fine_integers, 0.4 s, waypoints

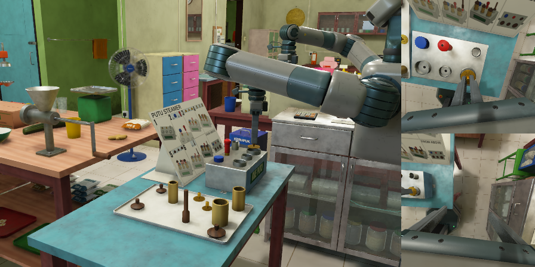R 505 -353 320, 0 0 -100, 0 -100 0, 128. L 512 -34 152, -1 0 -100, 40 -92 0, 10. Base. Camera -25 1260 550, 50 -82 -26, -85 -53 2
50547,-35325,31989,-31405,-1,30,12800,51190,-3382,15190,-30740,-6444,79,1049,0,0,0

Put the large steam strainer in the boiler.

50554,-35309,31991,-31414,0,13,12800,51052,-3322,13534,-30738,-6440,81,744,-5,10,4
